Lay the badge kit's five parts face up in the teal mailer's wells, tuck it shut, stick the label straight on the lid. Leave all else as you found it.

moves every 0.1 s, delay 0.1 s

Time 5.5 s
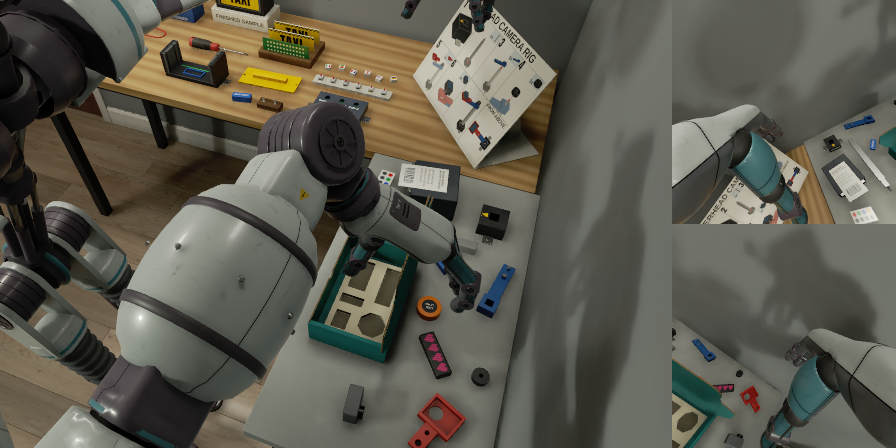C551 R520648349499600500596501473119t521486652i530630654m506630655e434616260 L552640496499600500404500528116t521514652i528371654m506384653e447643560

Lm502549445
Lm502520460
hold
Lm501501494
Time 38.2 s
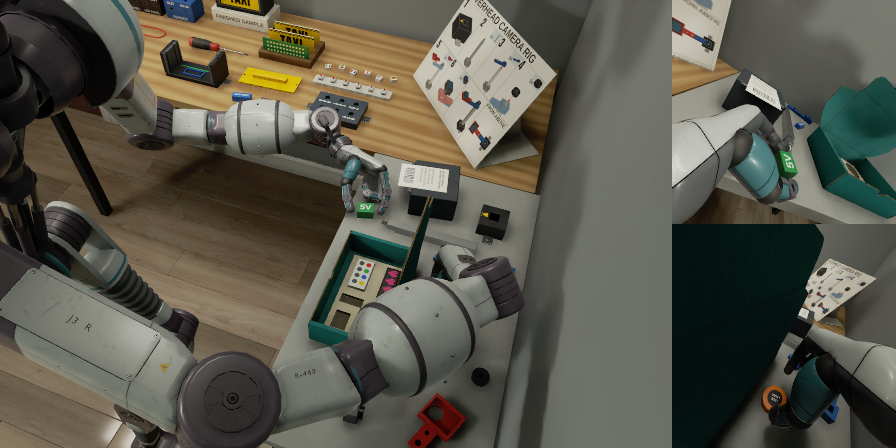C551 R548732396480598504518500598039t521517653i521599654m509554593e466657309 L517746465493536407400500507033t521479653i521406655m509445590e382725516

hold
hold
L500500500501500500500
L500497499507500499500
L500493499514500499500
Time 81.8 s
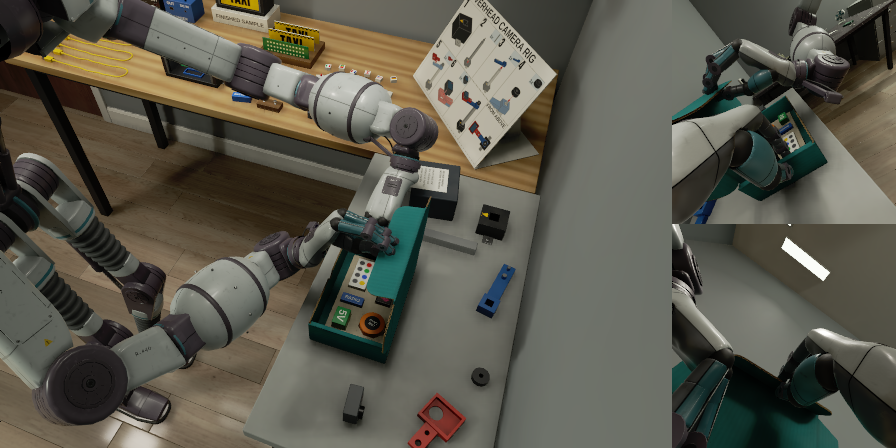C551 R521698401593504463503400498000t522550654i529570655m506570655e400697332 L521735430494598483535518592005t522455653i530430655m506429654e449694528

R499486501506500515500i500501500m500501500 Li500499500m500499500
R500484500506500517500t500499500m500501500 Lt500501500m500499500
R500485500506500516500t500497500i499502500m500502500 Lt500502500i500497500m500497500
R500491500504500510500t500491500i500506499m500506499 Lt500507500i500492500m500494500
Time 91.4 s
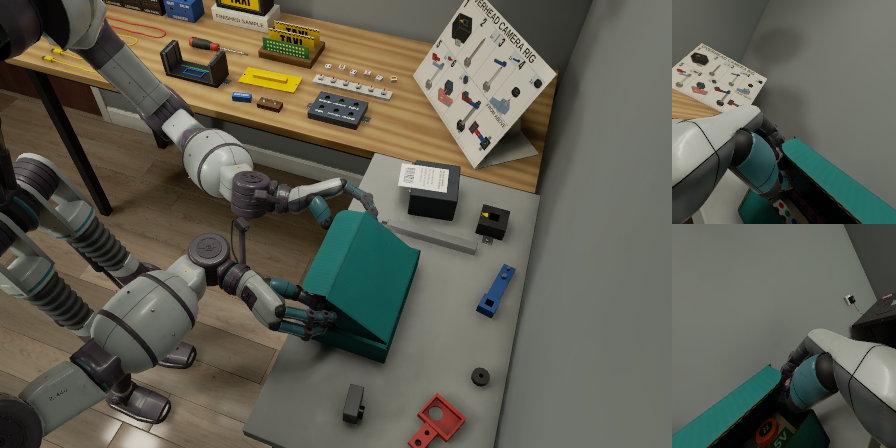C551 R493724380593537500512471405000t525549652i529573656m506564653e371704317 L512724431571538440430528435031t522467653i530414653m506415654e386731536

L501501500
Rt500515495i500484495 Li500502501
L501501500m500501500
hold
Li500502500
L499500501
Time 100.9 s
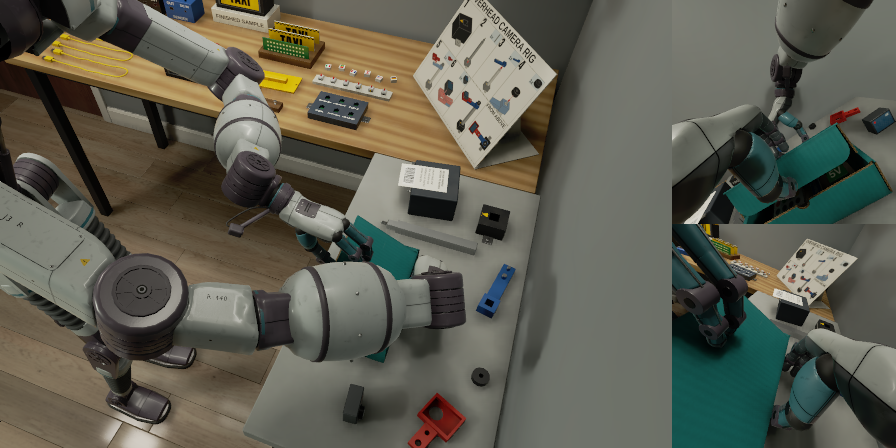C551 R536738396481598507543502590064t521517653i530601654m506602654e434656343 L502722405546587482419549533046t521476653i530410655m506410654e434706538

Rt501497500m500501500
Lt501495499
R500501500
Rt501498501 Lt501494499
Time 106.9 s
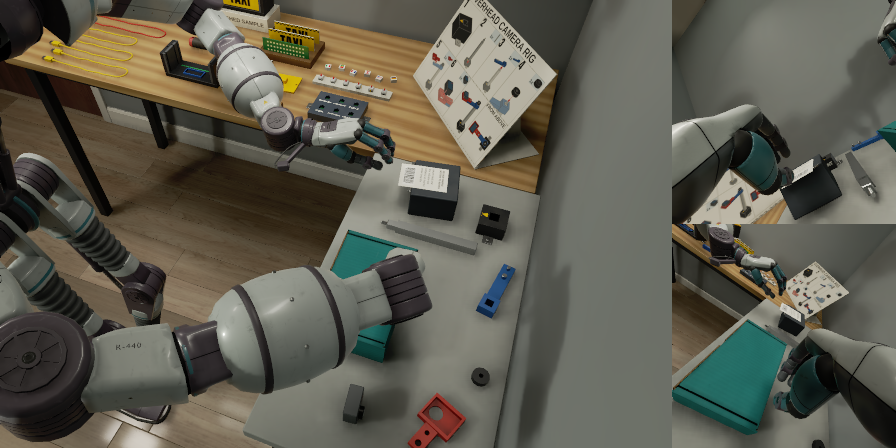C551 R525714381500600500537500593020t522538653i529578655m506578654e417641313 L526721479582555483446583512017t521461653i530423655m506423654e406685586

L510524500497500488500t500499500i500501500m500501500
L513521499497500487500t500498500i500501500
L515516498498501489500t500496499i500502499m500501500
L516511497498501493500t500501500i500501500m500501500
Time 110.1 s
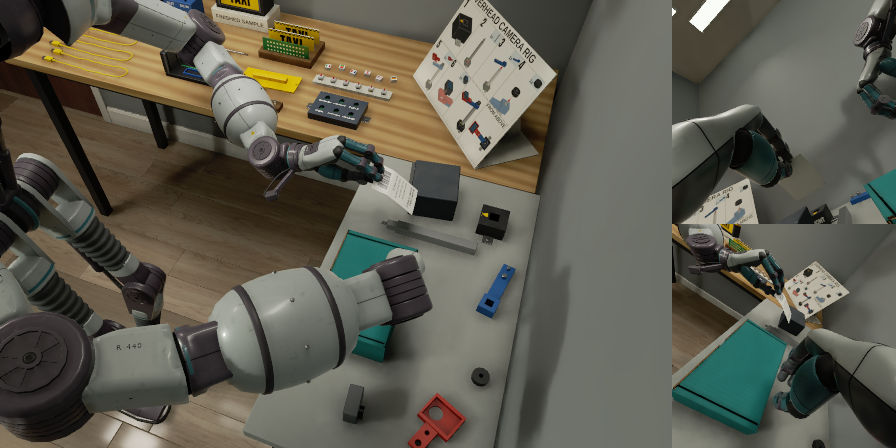C551 R525715381500600499537500593020t522538653i529578655m506578654e417641313 L518709450591534475468594511000t522451653i530435654m505435654e408702570

L485502448501504499500e507522468
L486502448502504500500e507521467
L487501448502504500500e508519466
L485504448501505500500e507519466
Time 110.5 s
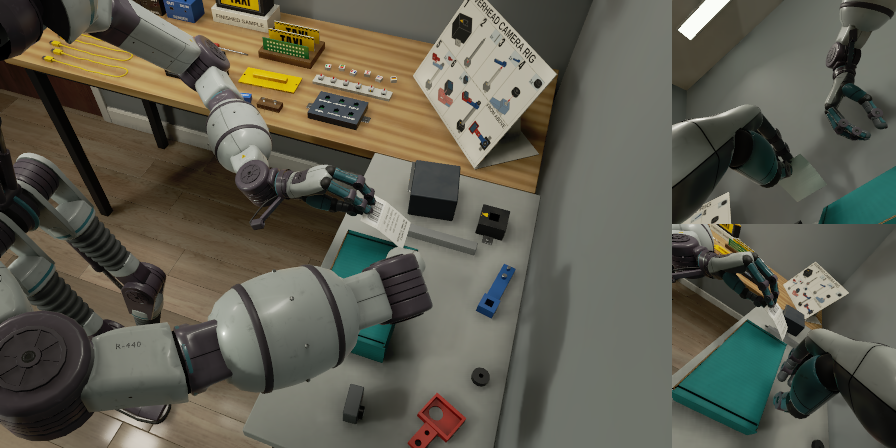C551 R525714381500600499537500593020t522538653i529578655m506578654e417641313 L511710427590534471469594515000t522451653i530435654m505435654e411712555

L486502450501504499500e507517466
L488502457501503500500
L491503466501503500500
L493509476501503501500
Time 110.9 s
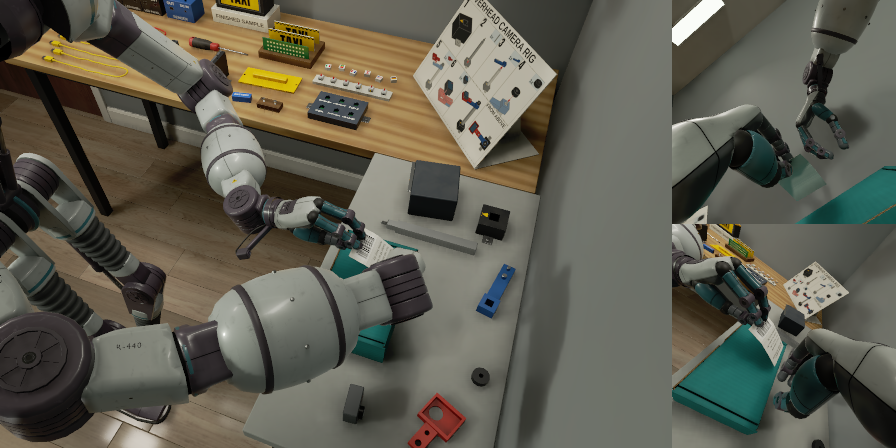C551 R525714381500600500537500593020t522538653i529578655m506578654e417641313 L506711408588534468471594518000t522451653i530435654m505435654e413718541

L495514485501502503500
L497517494502501506500
L498519499503500509500e500499502
L499516501505500513500
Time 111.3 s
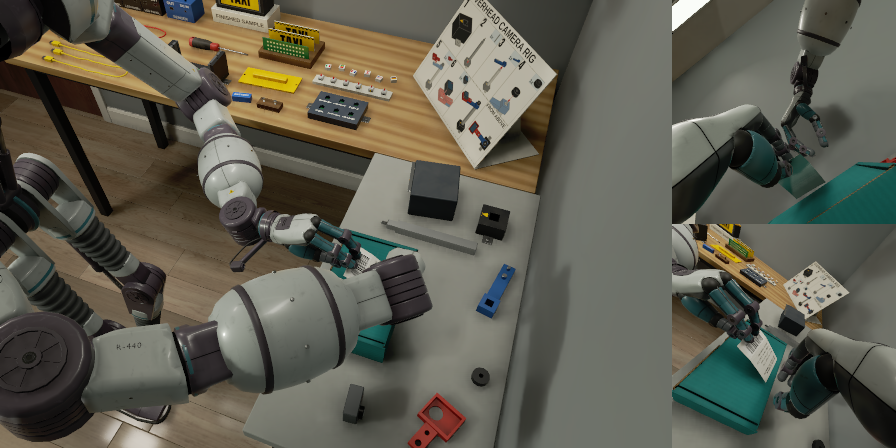C551 R525715381500600500537500593020t522538653i529578655m506578654e417641313 L504718404585542467464591521000t522452653i530435654m505435654e412720538

L500512501506500516500
L499510501507500518500
L500508500507500518500
L501506500506500516500e519489501
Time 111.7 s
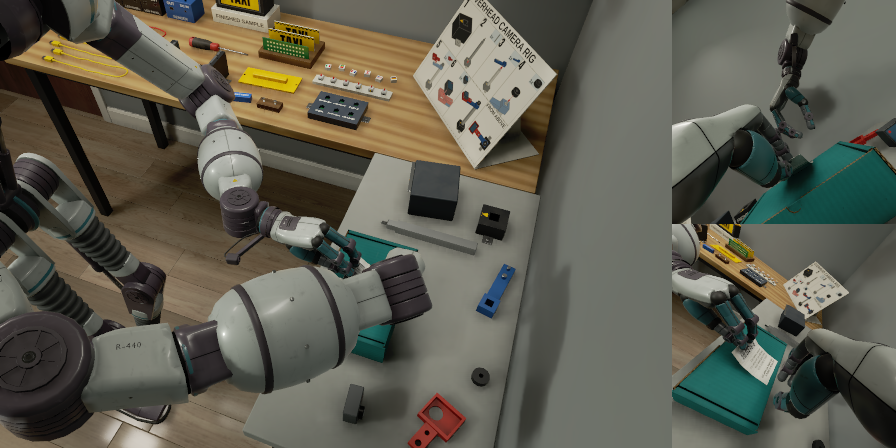C551 R525715381500600500537500593020t522538653i529578655m506578654e417641313 L503724404572564473443577530000t522452653i530435654m505435654e416717539

L500505500505500514500
L500503500503500509500
hold
hold
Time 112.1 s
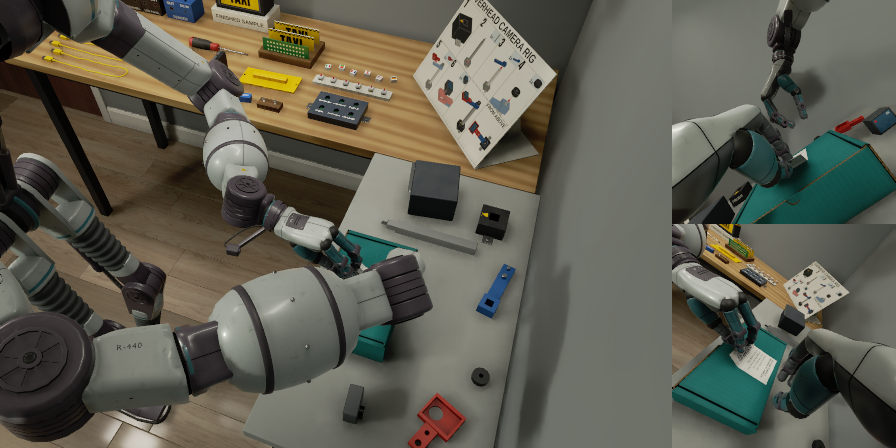C551 R525715381500600500537500593020t522538653i529578655m506578654e417641313 L503726404563574476434567533000t522452653i530435654m505435654e421715539

hold
hold
hold
L499500500
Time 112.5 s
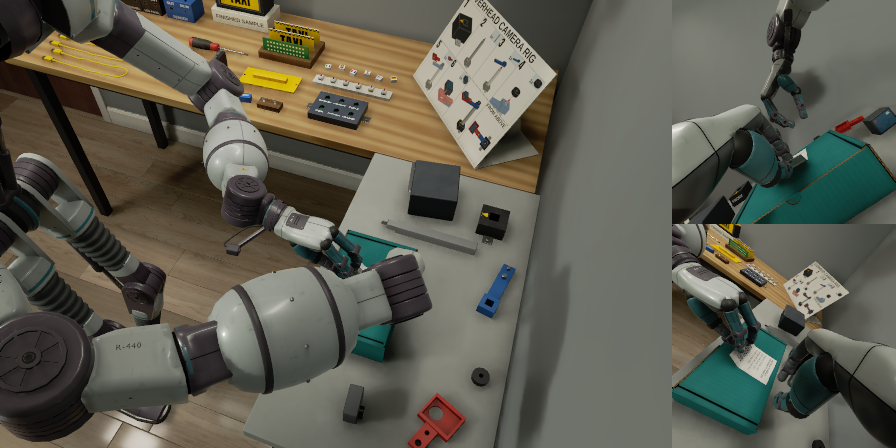C551 R525715381500600500537500593020t522538653i529578655m506578654e417641313 L503726404563574476434567533000t522452653i530435654m505435654e421715539

hold
L499499500
hold
hold
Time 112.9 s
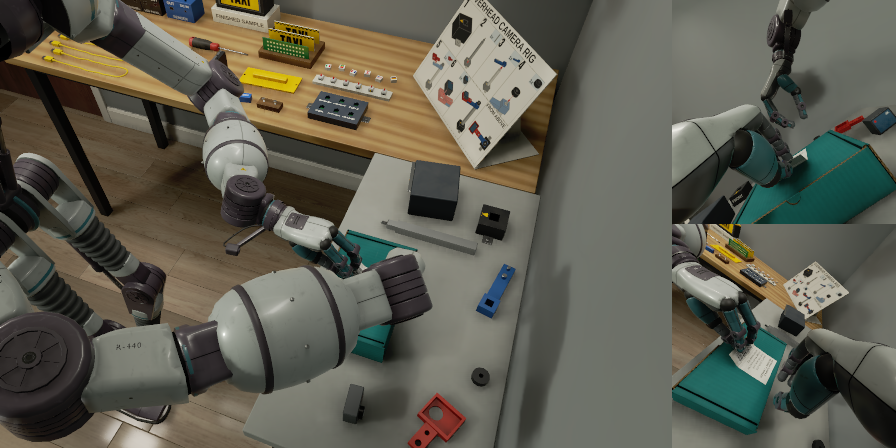C551 R525715381500600500537500593020t522538653i529578655m506578654e417641313 L503726404563574476434567533000t522452653i530435654m505435654e421715539

L496500500500498500500
L492500500500496500500
L493500500
hold
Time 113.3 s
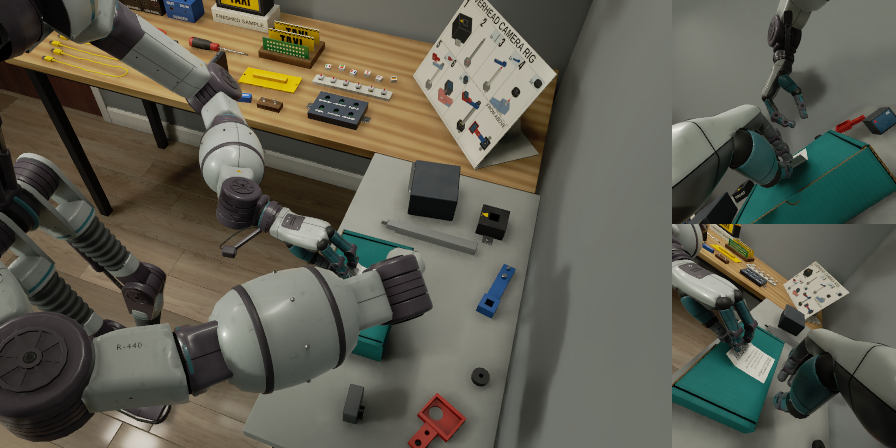C551 R525715381500600500537500593020t522538653i529578655m506578654e417641313 L501726404563574478432567531000t522452653i530435654m505435654e419717537

hold
hold
hold
hold
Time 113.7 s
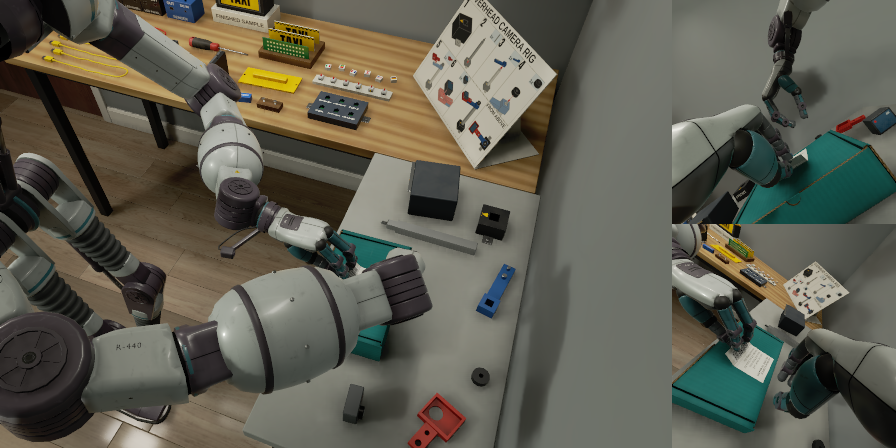C551 R525715381500600500537500593020t522538653i529578655m506578654e417641313 L501726404563574478432567531000t522452653i530435654m505435654e419717537

L496500500500498500500
L492500500500496500500t499492497i499505498
L493500500
hold
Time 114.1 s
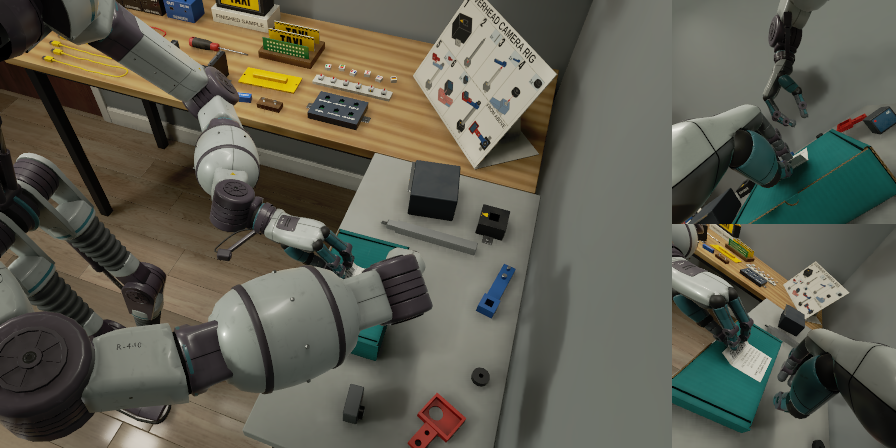C551 R525715381500600500537500593020t522538653i529578655m506578654e417641313 L499726405564574480431567528000t521452653i530435654m505435655e417718536

hold
hold
R498505508500499500500
R494509516500498500500
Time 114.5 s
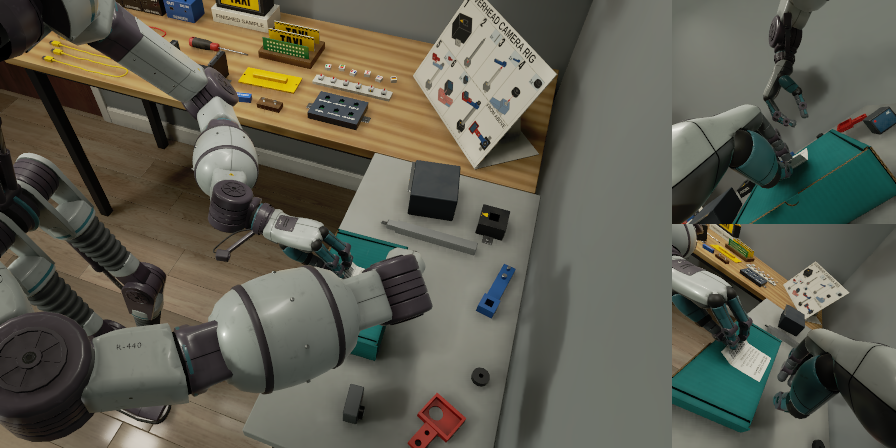C551 R525715382500600500536500593020t522538653i529578655m506578654e417642313 L499726405564574480431567528000t521452653i529435654m505435655e417718536

R491514525500498500500
R490516530500497500500e504506507
R489518531e505506508
R491516527501498500500e504507507
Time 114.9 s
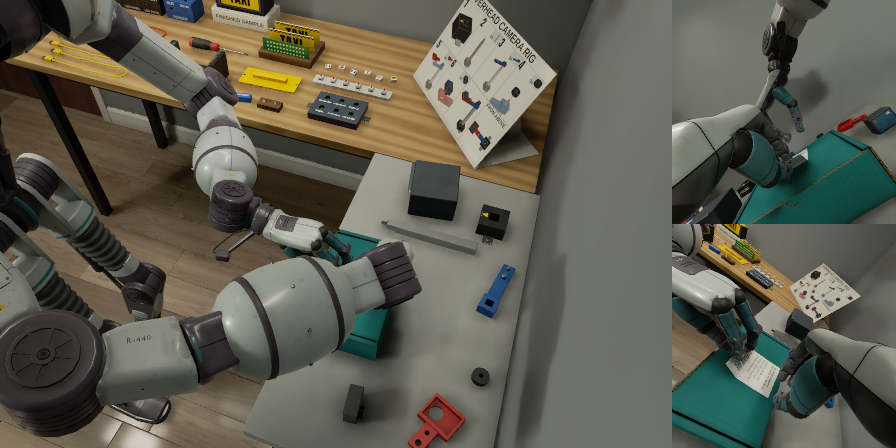C551 R520722394500600499533500594020t522538653i529578655m506578654e419644316 L499725405564574480431567528000t521452653i529435654m505435655e417718536

R493516520
R496517515500499500500
R498514509
R499512504 Lt500494498i500503499
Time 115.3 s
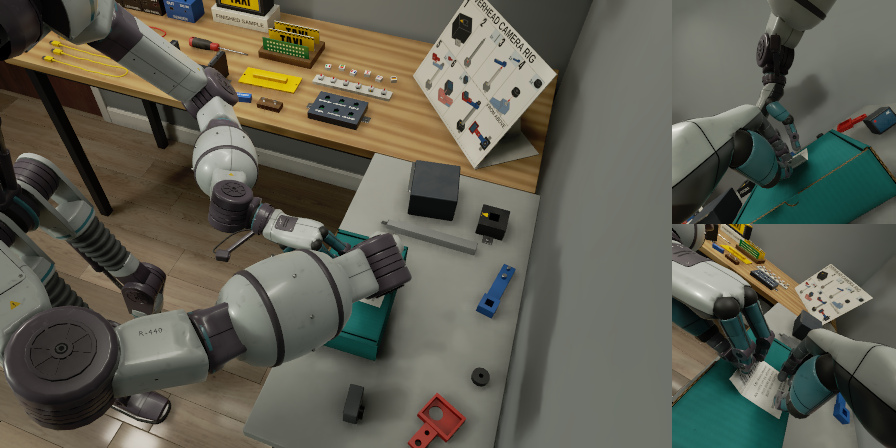C551 R518729401500600500531500595020t522538653i529578655m506578654e420648319 L499726405564574480431567528000t521452653i529435654m505435655e417718536

R500510501 Lt500498500i500501500m500501500
R499510500 Lt500501500i500499500m500499500
Ri500501500
L502500499t500501500i500499500m500499500
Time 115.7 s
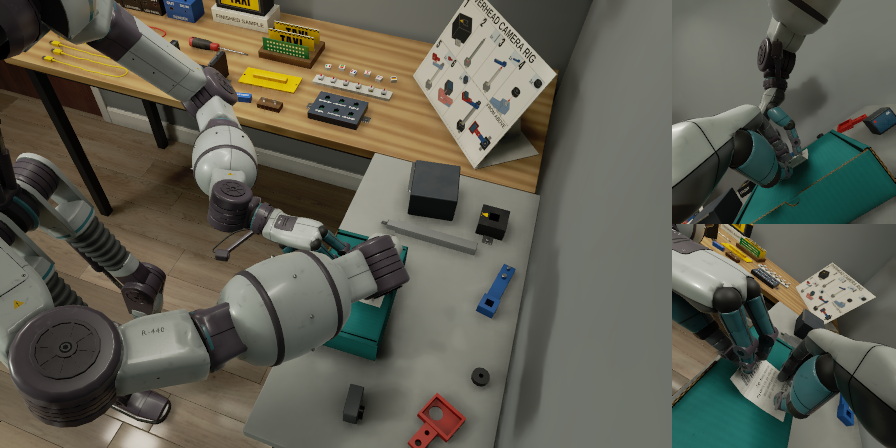C551 R518730401500600500531500595019t521538653i529577655m506578654e420649319 L498725405564574480431567528000t521453653i529434654m505434655e417718536

R500509499i501502500 L503499499t500501500i500499500m500498500
L503498499500500501500t500503500i500497500m500496500
L504498499502500505500t500508500i500492500m500491500
L505497499504499511500t501511500i500490500m500490500e518492494
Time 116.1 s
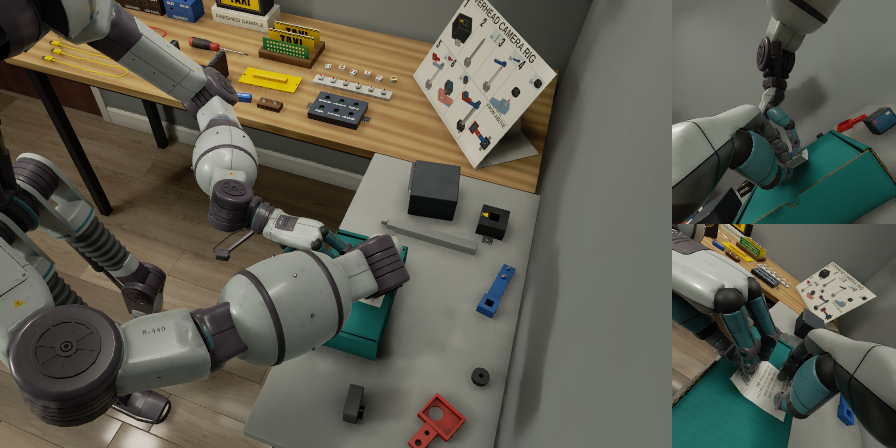C551 R518730401500600499532501595019t521538653i530578654m506578654e421649319 L499725404562576481429565529005t521456653i530431654m505430654e419718535

L506497498505499515500t501511500m500493500
Rt501499500 L506499498506500517500t500508500
L505500498506500518500t500505500
L504499499505500517500
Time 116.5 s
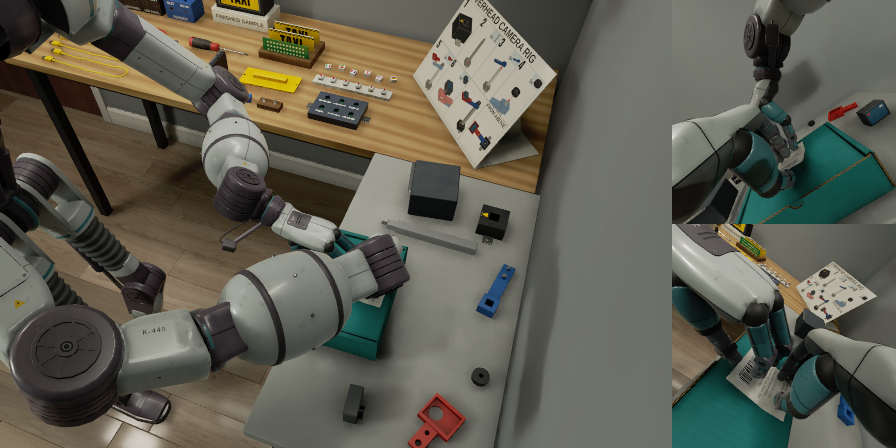C551 R518730401500600499531501595019t521538653i530578654m506578654e421649319 L500726404542590488416544533022t522465653i530423654m505423655e427714530

Rt501499500 L501499500504500513500e516491492
Ri499502501 L498499501502500508500t500502500
L495499502t500498501
Rt500501500i499500500 L493499502t500495500
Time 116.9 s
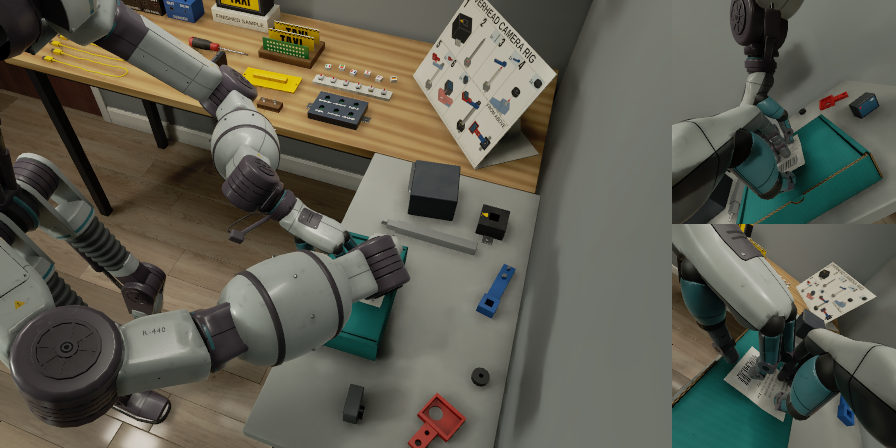C551 R518730401500600500531500595020t521537653i530577654m506578654e420649319 L498726405530595491412531535023t521467653i530423654m505423655e431712528

Rt501505499i500498499m500499500 L492497503500500498500t500494500
Rt501508498i500496498m500498499 L491497503499500497500
Ri500496499 L494499502
Rt501508498i500497499 L498500500500500499500
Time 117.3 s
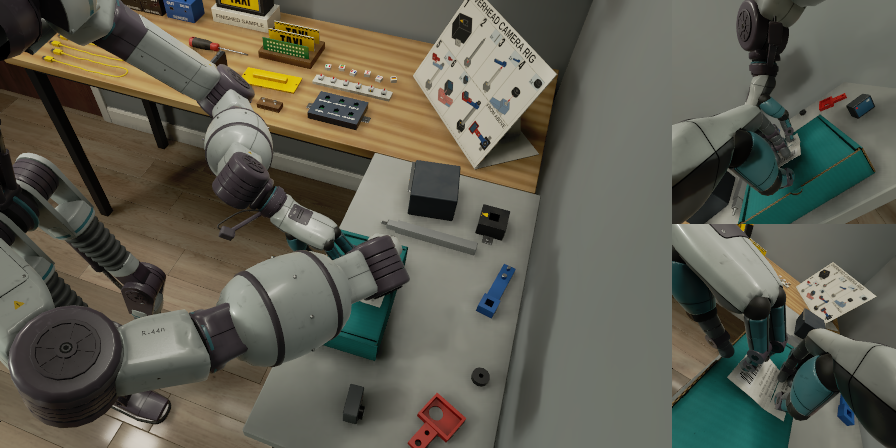C551 R518730400500600499531501595015t521540652i530574653m506577653e420649319 L494725406533594490412534534018t522461653i530423654m505423655e429713530

Rt501508499i500497500m500498500
Ri500498500m500499500
hold
Rt501505499
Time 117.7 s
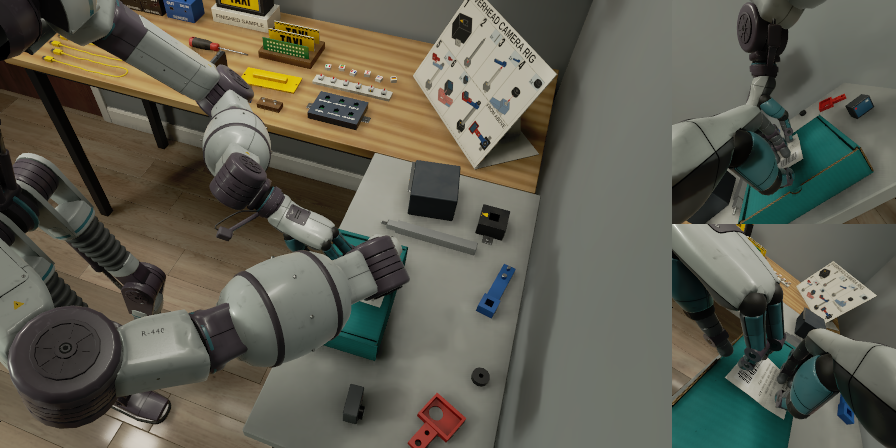C551 R518730400500600499531501595011t521542652i530572653m506575653e420649319 L494724406533594491413535534018t522461653i530423654m505423655e429713530

Rt500495501i500506501m500503501 L503501501
Rt500494502i500506502 L504502501
Rt500494502
Rt500495502i500504501m500502501
